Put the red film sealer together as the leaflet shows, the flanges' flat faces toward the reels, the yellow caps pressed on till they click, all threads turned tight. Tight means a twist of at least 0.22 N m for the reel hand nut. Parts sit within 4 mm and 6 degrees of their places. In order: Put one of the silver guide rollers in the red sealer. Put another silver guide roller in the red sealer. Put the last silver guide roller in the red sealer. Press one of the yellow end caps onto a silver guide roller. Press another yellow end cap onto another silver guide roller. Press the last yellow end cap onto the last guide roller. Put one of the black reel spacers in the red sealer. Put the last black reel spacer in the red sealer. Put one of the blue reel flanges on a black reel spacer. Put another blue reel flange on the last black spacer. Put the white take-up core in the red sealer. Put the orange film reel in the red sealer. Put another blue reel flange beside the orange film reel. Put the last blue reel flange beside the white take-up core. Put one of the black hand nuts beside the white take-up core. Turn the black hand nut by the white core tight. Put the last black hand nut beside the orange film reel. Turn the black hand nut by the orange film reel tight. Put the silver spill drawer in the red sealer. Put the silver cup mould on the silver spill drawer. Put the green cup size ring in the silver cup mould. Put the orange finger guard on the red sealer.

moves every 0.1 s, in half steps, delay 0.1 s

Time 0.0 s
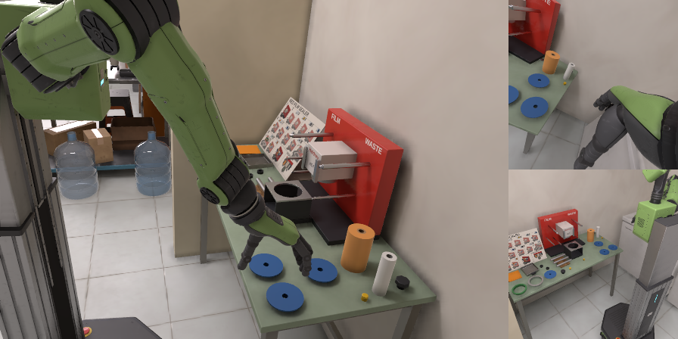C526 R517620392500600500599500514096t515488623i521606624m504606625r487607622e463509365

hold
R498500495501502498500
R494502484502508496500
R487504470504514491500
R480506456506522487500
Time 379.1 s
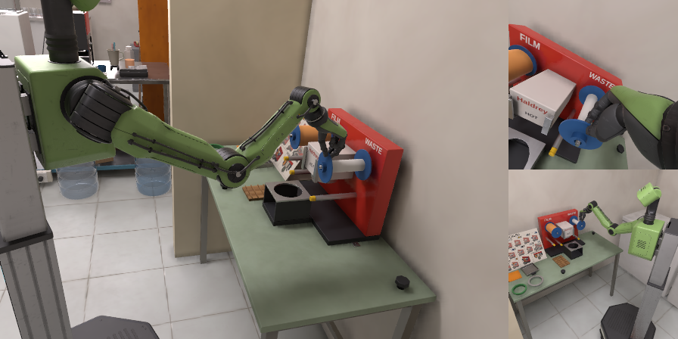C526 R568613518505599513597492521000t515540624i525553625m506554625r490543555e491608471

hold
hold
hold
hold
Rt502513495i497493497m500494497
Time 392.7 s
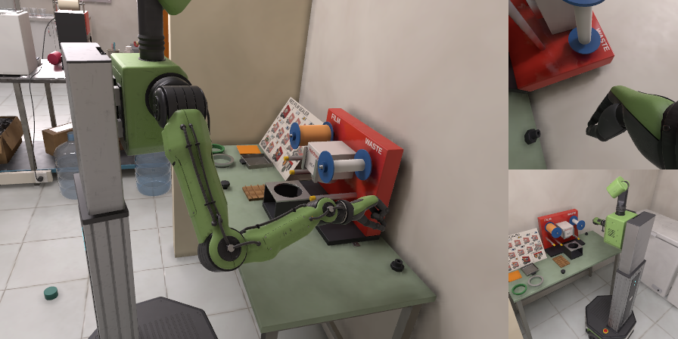C526 R601644468578562493550445567000t515541625i517553626m506544574r490540566e491631414

R502500501502502501500t500505498i500493498m500500497r500500497
R508508501511506505500
R515516500521512512500i501494498m500500497r500500497
R524526500532518517500m500500497r500501498
R530532501540522523500i501495499m500500497r500501498
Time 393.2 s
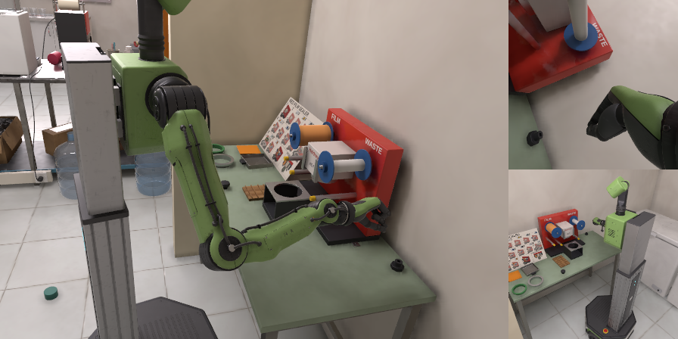C526 R603647468574567495557441557000t515540624i517551625m507544571r490540562e493633418

R532536501546526525500t501504499
R532538501546526525500i501496499
R531538499547526523500t500495500i499507501m500500502r500500501
R531536499547528523500t500480501i498521503m500500504r500499504
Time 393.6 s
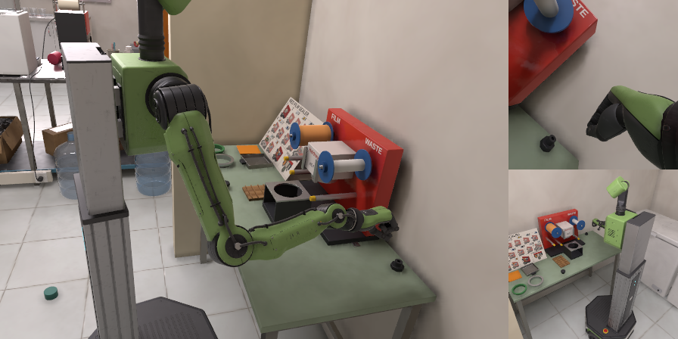C526 R610656469561579508576439523000t515539625i517551625m507544568r490541561e497636427

R531534499547528523500t501475500i498533501m500500505r500499505
R529534500545528522500t500478499i499526499m500500504
R528534502546530521500i500517497
R527534503546530521500i500505498
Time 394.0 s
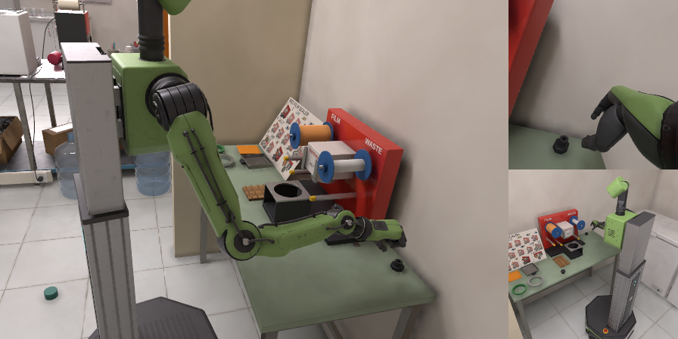C526 R615664470550583525586452486033t515514625i515580627m507544574r490540566e502637435

R526532505546532521500t500499500i500500499
R526530510546532521500
R525528513544532520500
R519526515540530518500
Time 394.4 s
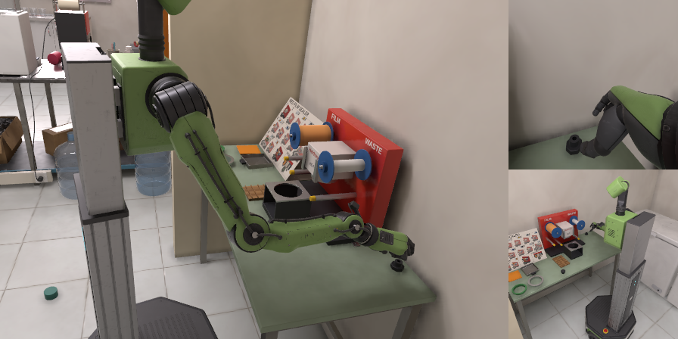C526 R621671472546578542585476452036t515511624i515582625m507544574r490540566e508636443

R516520514534524513500
R510514511525518509500
R506508505515512507500
R504504502506506505500
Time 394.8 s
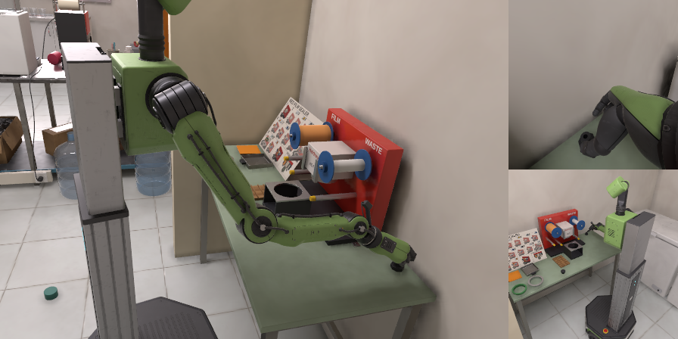C526 R624675476547572552577495436036t515512624i515582625m507544574r490540566e511635448

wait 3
R500500500
hold
hold
R509520509502498501500
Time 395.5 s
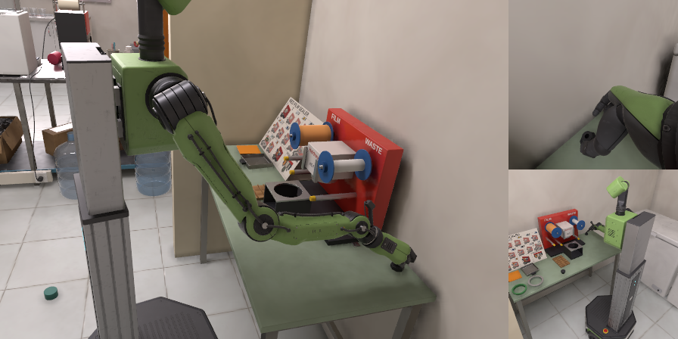C526 R625675476547571552575499434036t515512624i515582625m507544574r490540566e512634449

R519540517
R517546516502496501500
R509540509
R503534503500498500500
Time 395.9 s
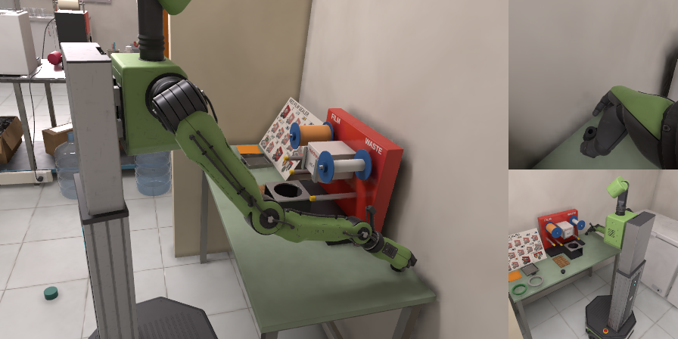C526 R627683479545571554577500436036t515512624i515582625m507544574r490540566e517631455

R502526501500498500500
R500522500
R498518499
hold
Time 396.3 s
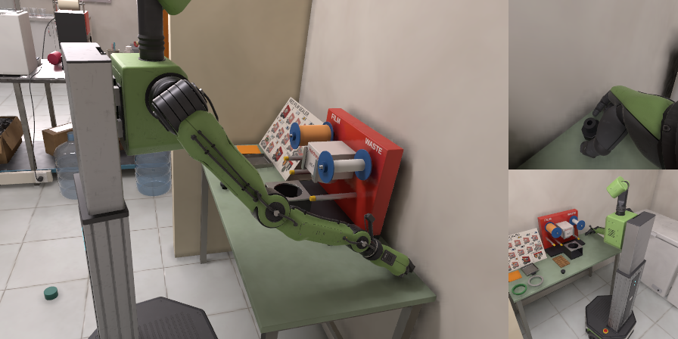C526 R628689479545570555577500437036t515512624i515582625m507544574r490540566e520628458

R498504499
hold
Ri499501500
Rt499504500i500496500
Rt499505500i500495500
hold
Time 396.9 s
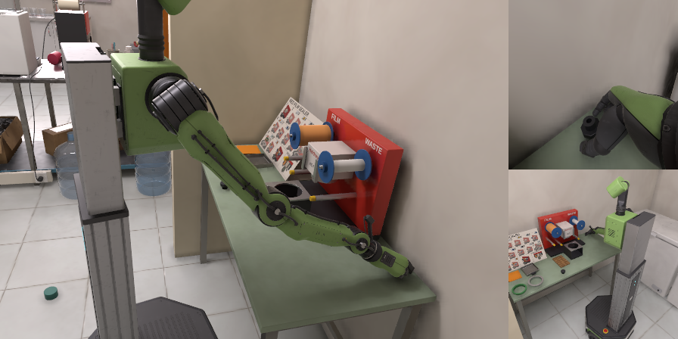C526 R628689479545570555577500437034t516513624i515581625m507544574r490540566e520628458

Rt499504500i500495500
Rt499504500
Ri499496500
Rt498504500i499496500
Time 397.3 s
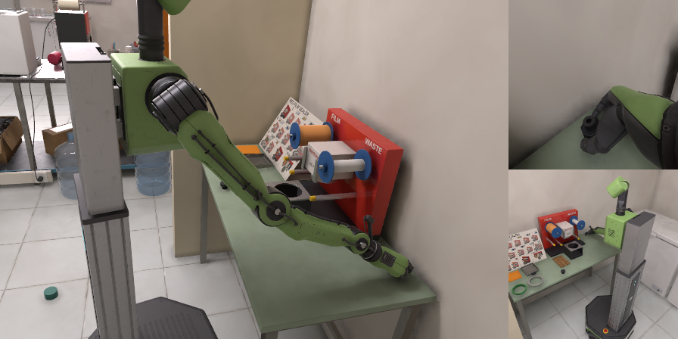C526 R628689479545570555577500437026t516518625i515575625m507544574r490540566e520628458

Rt498504500i499496500
Rt499504500i500495500
Rt499500500i500498500
Rt500507499i501493499m500500499r500500499
Rt500515497i501485497m500500497r500500497
Rt500521495i502480495
Rm500500497r500500497
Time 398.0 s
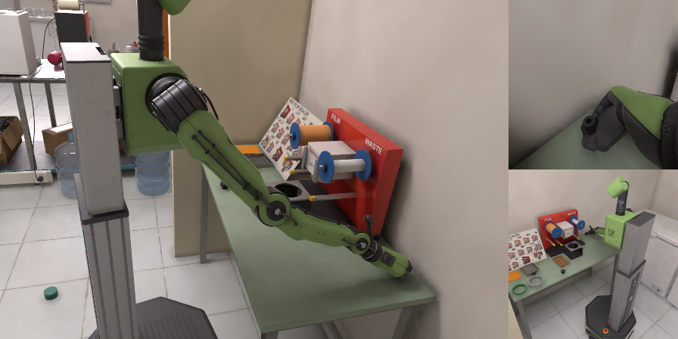C526 R628689479545570555577500437021t516522624i515572625m507544571r490540563e520628458

Rt501521495i503479494m500500497r500500497
Rm500500497
Rm500500497r500500497
R500502500
R500492500m500500497r500501497
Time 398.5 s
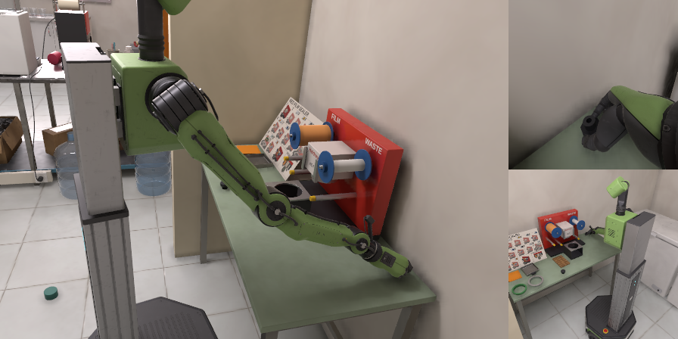C526 R628689479545570555577500437021t517522624i516572625m507544568r490540560e520628458

R501480498498500499500
R498462484496502498500t501515497i501485497m500500497r500501498
R491452465496504498500t501509498i500491498r500501498
R478454433492506499500t501510498i500489498m500501498r500501499
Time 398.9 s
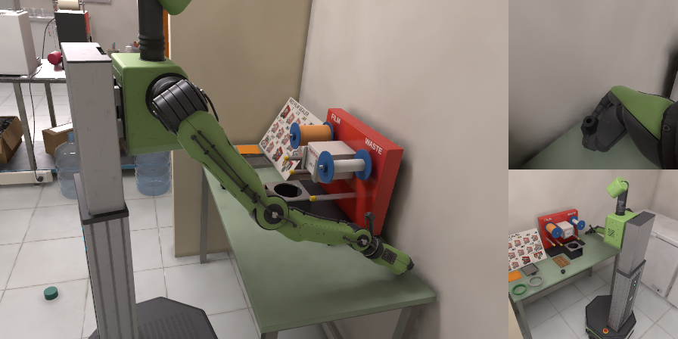C526 R628685478545571554577499436021t516521624i516572625m507544565r490541557e517631455

R468462406488508497500i501490498r500502499
R456464394484506497500t500512498i501488498
R445462394479502497500t501514497i502486497
R433458402474498499500t501516497i502484497
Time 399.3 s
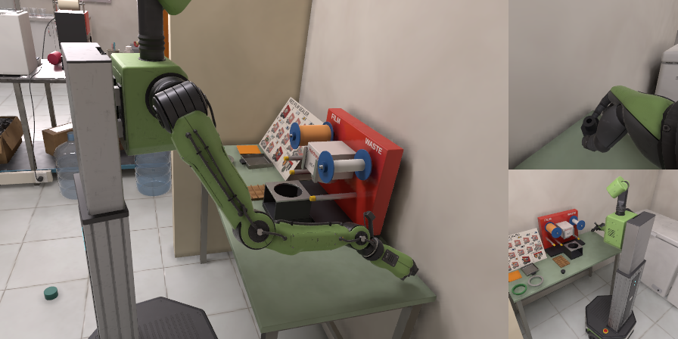C526 R619675456549576543573490433022t516521624i515572625m507545563r490544555e504634431

R423456413469496501500t501518496i502482496
R413454426461490504500t501520495i502481495
R405454439454486510500t502521495i503480494
R404460455450484515500
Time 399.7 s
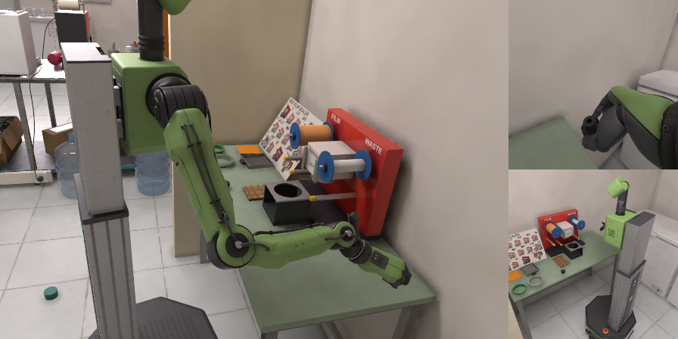C526 R601666437546585524577475441022t516521624i515571625m507545563r490544555e492623405

R409466463446482517500
R423472465443484520500
R439476464444488521500
R456482462452492518500
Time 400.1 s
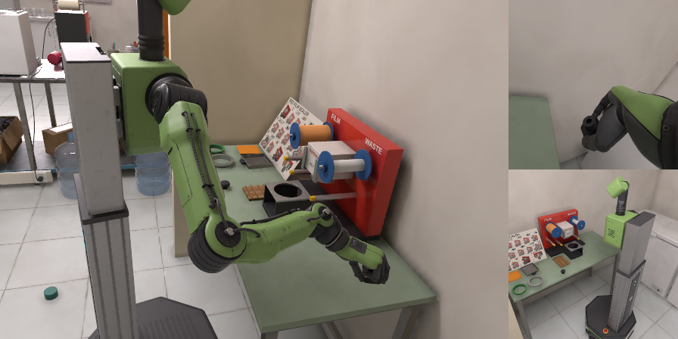C526 R583658427533594492587466463022t516521624i516571625m507545563r490544555e490607391

R471486467460496515500
R485492480476500509500t501518496i501483496
Rt501516497i501485497
Rt501510498i501491498
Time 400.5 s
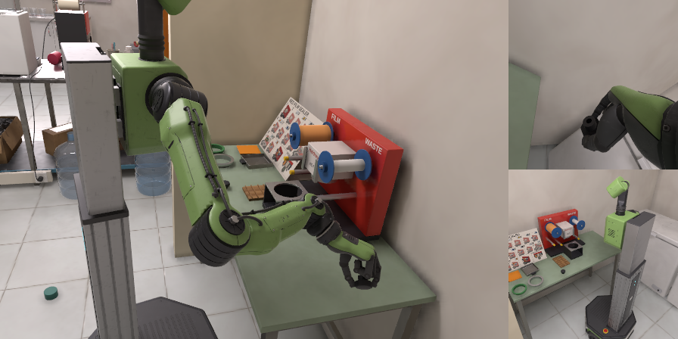C526 R577655421525592471590467473022t516521624i515571625m507545563r490544555e491603389

R500500500500500500500t500510498
R500500500
hold
B500500496
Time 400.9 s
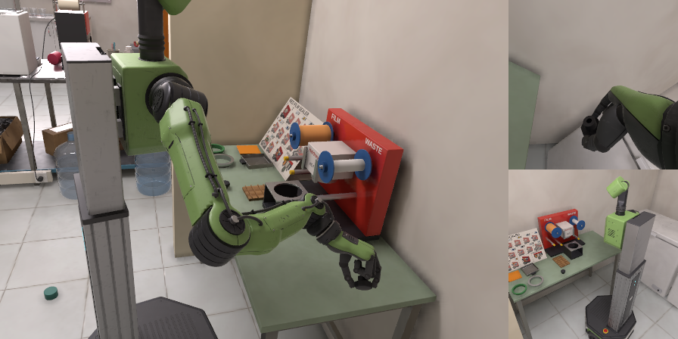C526 R577655421525592471590467473022t516521624i515572625m507545563r490544555e490603389

B500500489
B500500480
B500500472
B500500465
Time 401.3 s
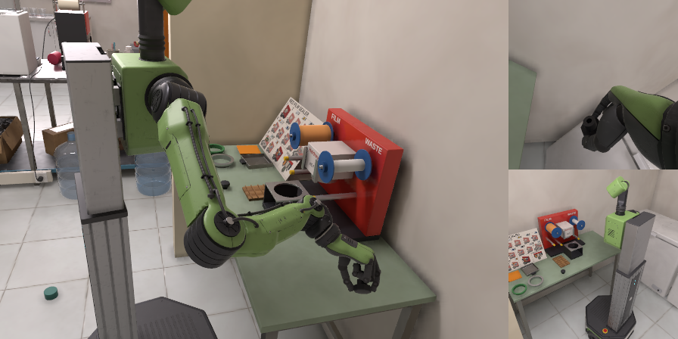C526 R574655415524592470589467469022t516521624i515572625m507545563r490544555e485603386

R498500499 B500500458
B500500451
B500500444
R498498499 B500500438
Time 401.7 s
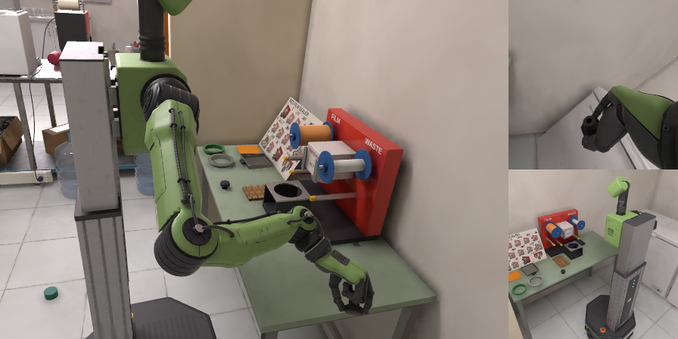C526 R562655395520592467584467458022t516521624i515572625m507545563r490544555e469603378

B500500434
B500500430
R500500500 B500500426
B500500423
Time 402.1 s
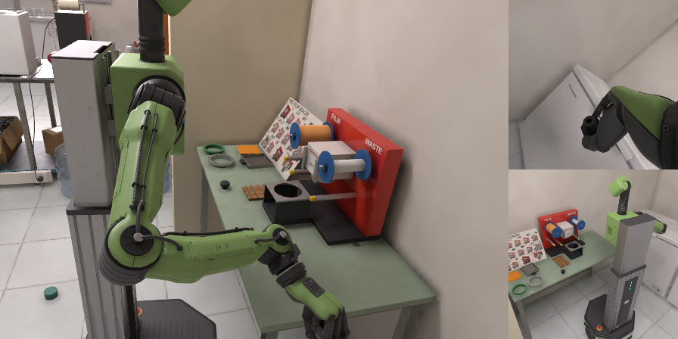C526 R540655369512592464574467441022t516521624i515572625m507545563r490544555e445603372

B500500419
R498498499 B500500417
B500500417
B500500418
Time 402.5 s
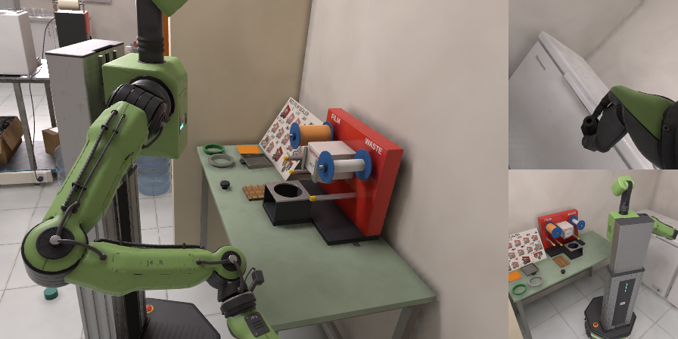C526 R507656345503592462557467425022t516521624i515572625m507545563r490544555e415602370

B500500418
B500500420
B501500422
B501500425
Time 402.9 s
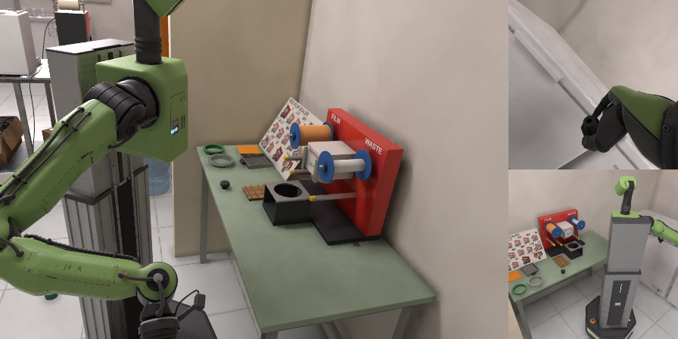C526 R468655329494592462537467413022t516521624i515572625m507545563r490544555e386602377

B500500429
B500500433
R502498501 B500500439
B500500444
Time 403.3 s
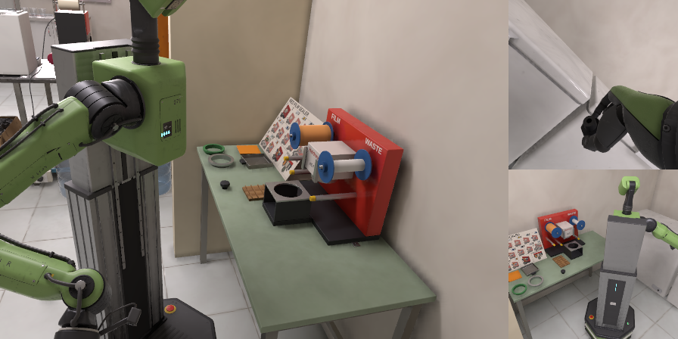C526 R434655324486592464518467407022t516521624i515572625m507545563r490544555e364602387

B500500450
B500500457
B500500465
B500500472
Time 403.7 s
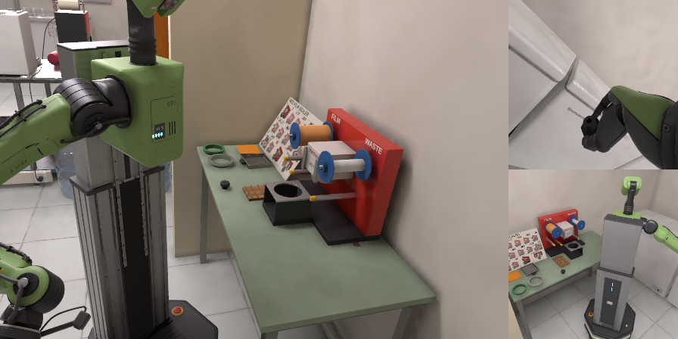C526 R410655325481592467504467406022t516521624i515572625m507545563r490544555e351603397

R502500501 B500500480
B500500488
R504498500 B499500496
B494500500
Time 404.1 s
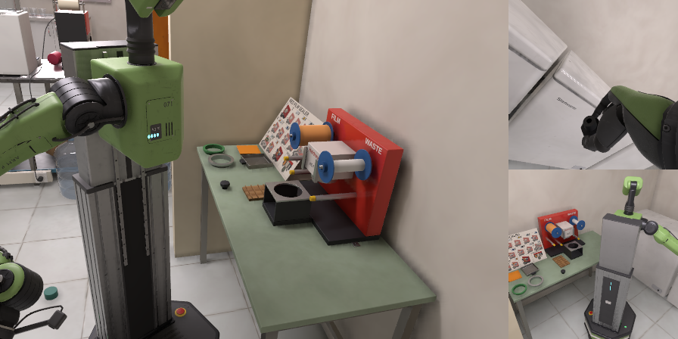C526 R401655326479592468499467406022t516521624i515572625m507545563r490544555e347603400

B484500501
R497498503 B472500501
B462500501
B453500501
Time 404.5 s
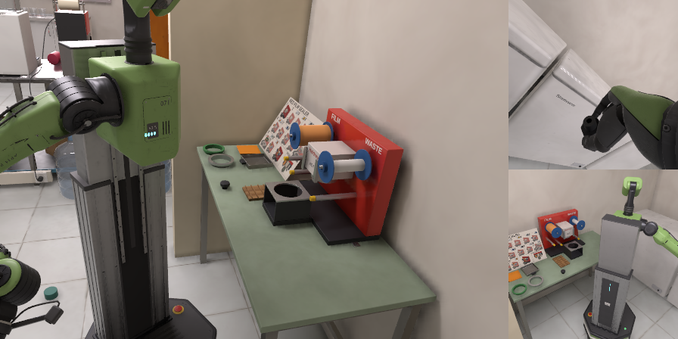C526 R396656332479592468499467406022t516521624i515572625m507545563r490544555e340603408

B446500500
B441500500
B437500500
B434500501
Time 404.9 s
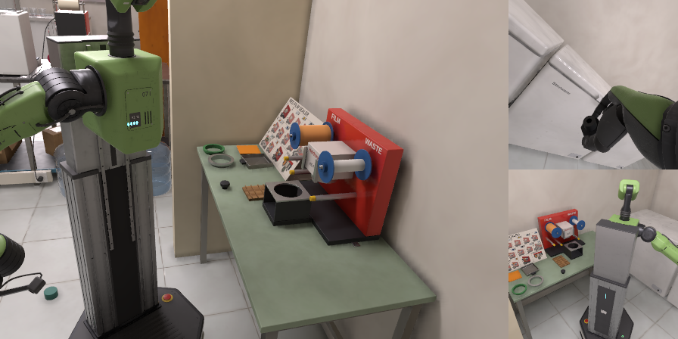C526 R379655349479592468499467406022t516521624i515572625m507545563r490544555e322603426

B433500500
B435500500
B439500500
B444500500
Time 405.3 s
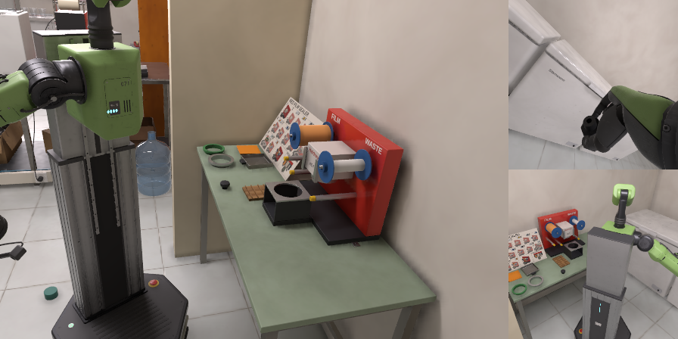C526 R359655370479592468499467406022t516521624i515572625m507545563r490544555e303603447

B451500500
B460500500
B470500500
B480500500
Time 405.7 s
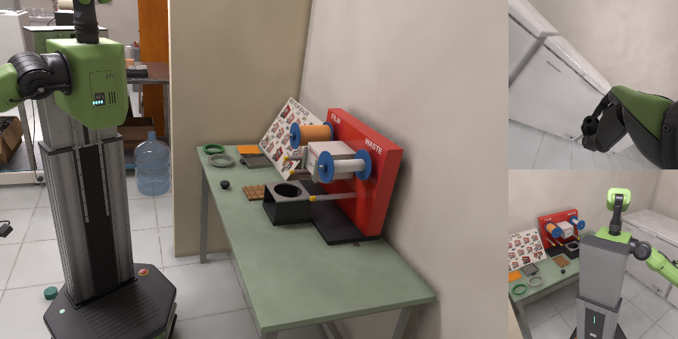C526 R345655385479592468499467406022t516521624i515572625m507545563r490544555e290603460

B491500500
B498500503
B501500508
B500500516
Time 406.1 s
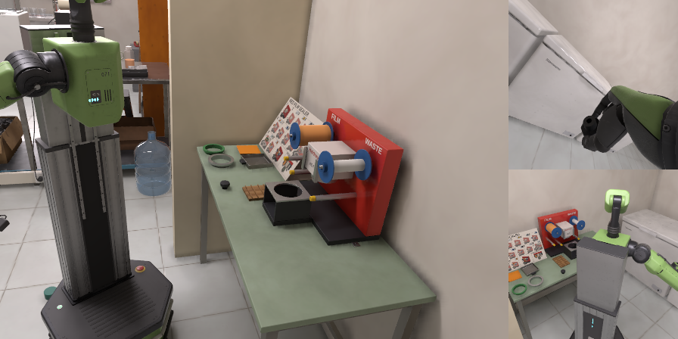C526 R344655387479592468500467406022t516521624i515572625m507545563r490544555e290603461

B500500523
R502498501 B500500530
B500500537
B500500544
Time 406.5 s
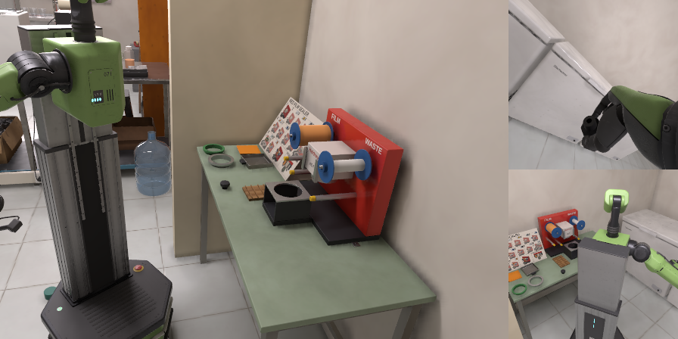C526 R357655386482592466507467406022t516521624i515572625m507545563r490544555e298604455

R502500501 B500500549
B500500554
B500500560
B500500565
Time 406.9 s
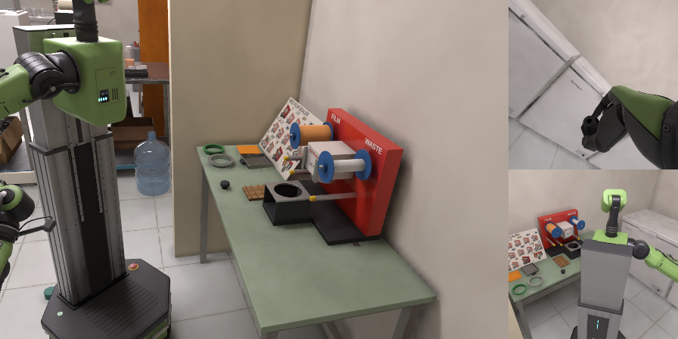C526 R383655386487592464522467408022t516521624i515572625m507545563r490544555e315604445

B500500569
R502498501 B500500573
R502498501500498500500 B500500577
B500500580
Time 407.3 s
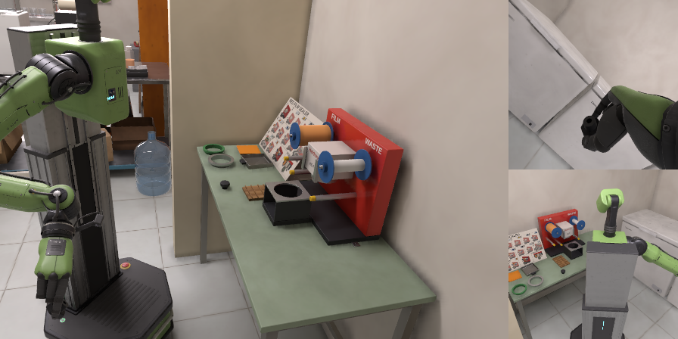C526 R418655393495592462541467415022t516521624i515572625m507545563r490544555e340604436

R502500501 B500500581
B500500582
B500500583
B500500584
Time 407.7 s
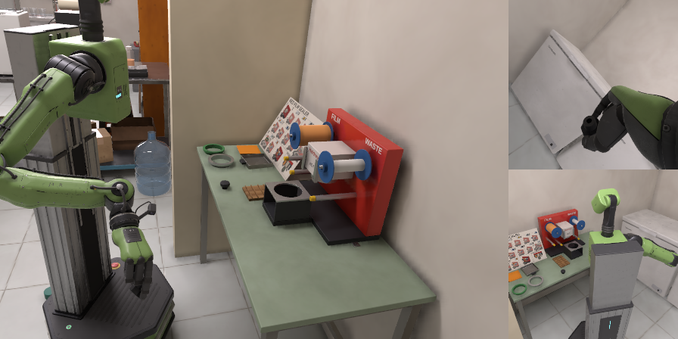C526 R456655411505592462561467428022t516521624i515572625m507545563r490544555e369604433

B500500585
B500500583
B500500581
B500500579
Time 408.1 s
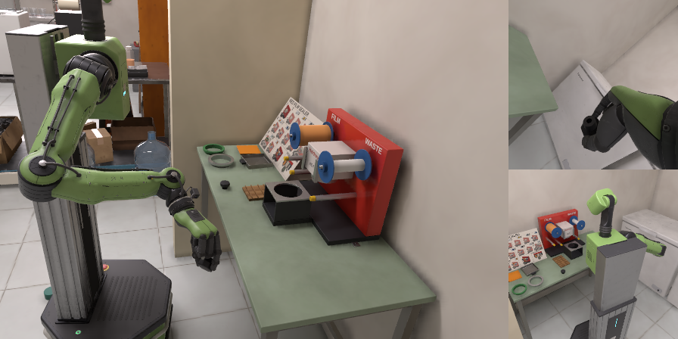C526 R488655438514592465577467446022t516521624i515572625m507545563r490544555e399604437

B500500576
B500500573
B500500569
B500500563
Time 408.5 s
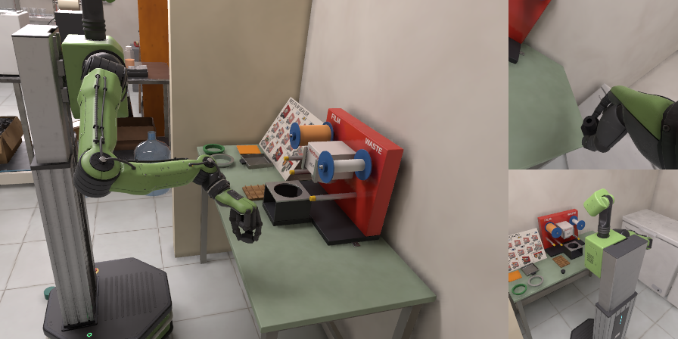C526 R511655468522592469588467465022t516521624i515572625m507545563r490544555e424604447

R498498499 B500500559
B500500554
B500500548
R498500499 B500500541
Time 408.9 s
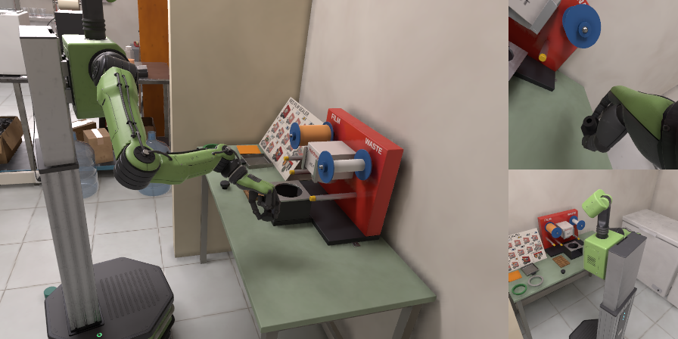C526 R524655494527592473592467480022t516521624i515572625m507545563r490544555e441604458

B500500534
B500500528
B500500522
B500500515
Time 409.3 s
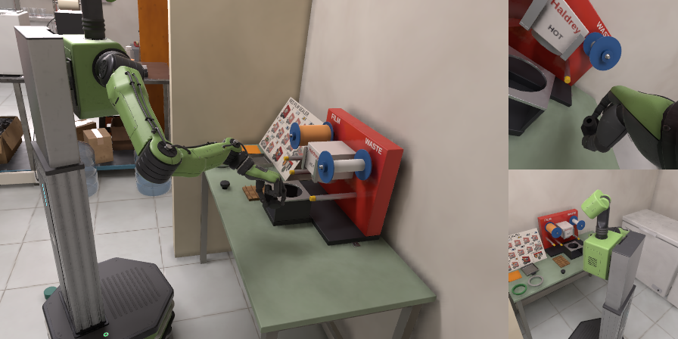C526 R528655510530592476594467490022t516521624i515572625m507545563r490544555e449603464

R499500497500502500500 B500500508
hold
hold
R502500496497500501500
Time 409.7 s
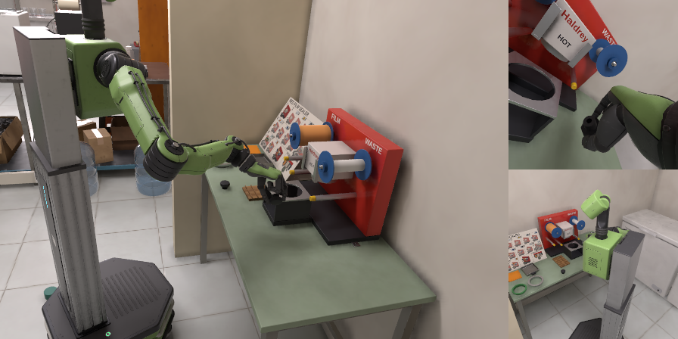C526 R529655513530592476594467491022t516521624i515572625m507545563r490544555e450603466

R512502479485502504500
R526506457473504507500
R545518439466500513500
R562532427464494517500t500511498i501489498
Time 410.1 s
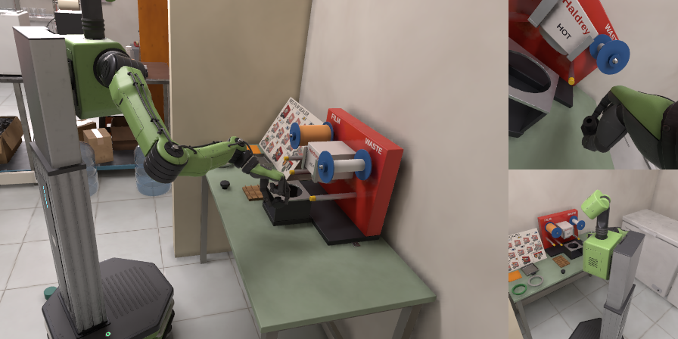C526 R533656506526589463595470494022t516521624i515572625m507545563r490544555e451608469

R567540425466488517500t500513498i501487498
R565544424468482518500t501515497i502485497
R560550422469478519500t501517496i503483496
R554554424472476518500t501519496i503481495
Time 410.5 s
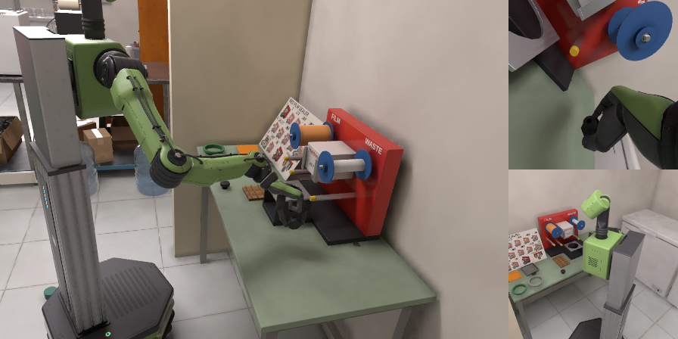C526 R547666489518580443598485510022t516521624i515572625m507545563r490544555e453615475

R542550436476478513500t501521495i502479494
R530542448482480511500
R518528464488486508500
R507514479492492503500
